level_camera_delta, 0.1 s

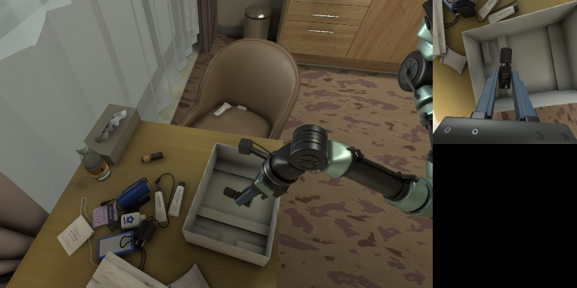R 57 564 247, -38 92 5, 54 18 82, 23. Camera 740, -1 81 58, 100 2 0

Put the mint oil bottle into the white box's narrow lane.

R518509471513479495477
